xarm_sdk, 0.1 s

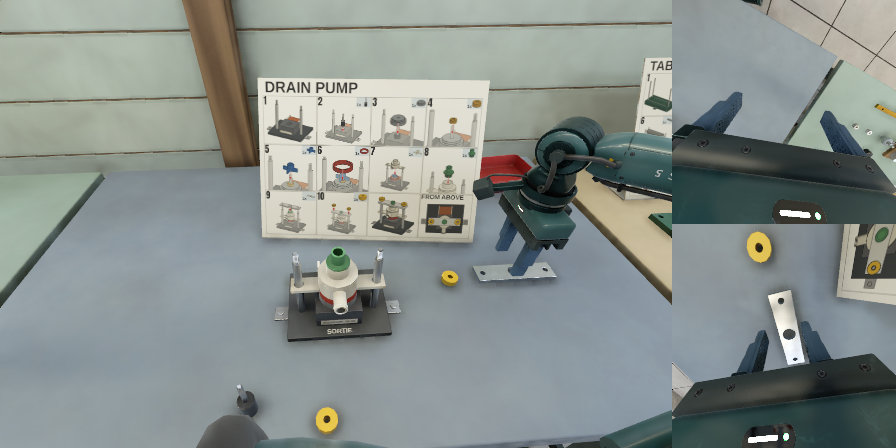R 395 -412 853, 0 0 -100, 98 -20 0, 46. L 401 348 1014, 0 0 -100, 0 100 0, 110. Base. Head -16 42. Camera 110 -23 1266, 72 -20 -67, -27 -96 0
right.set_servo_cartesian([394.9, -411.9, 852.5, 179.9, -0.1, 78.2])
right.set_gripper_position(355)
left.set_servo_cartesian([401.3, 347.8, 1014.0, -180.0, 0.0, -180.0])
left.set_gripper_position(850)
base.move(0.0, 0.0, 0.0)
head.move(-15.7, 41.8)

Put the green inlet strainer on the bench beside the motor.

right.set_servo_cartesian([396.7, -368.8, 882.5, 180.0, -0.1, 78.2])
right.set_gripper_position(247)
left.set_servo_cartesian([401.5, 347.9, 1014.2, -180.0, 0.0, -180.0])
base.move(0.1, -0.1, 0.0)
